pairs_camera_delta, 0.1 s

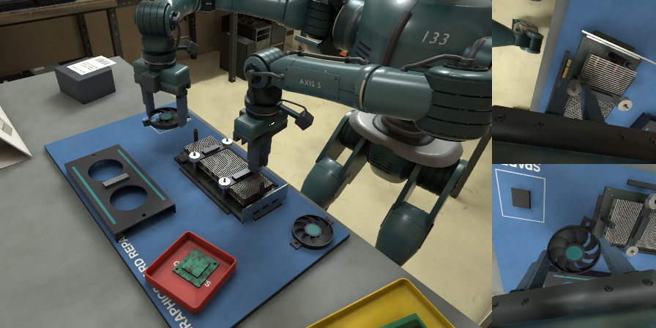R -178 -109 821, -4 78 63, 89 32 -33, 76. L 25 -2 766, -5 78 62, -66 44 -61, 21. Base. Camera 544, 5 -78 -63

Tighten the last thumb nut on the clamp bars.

R: position x=+0 y=+0 z=+0 grip=-10 | L: position x=+0 y=+0 z=+1 rotation rx=-1.0 ry=+24.4 rz=+19.3 grip=-21 | base forward=+0 left=+0 turn_left=+0.0
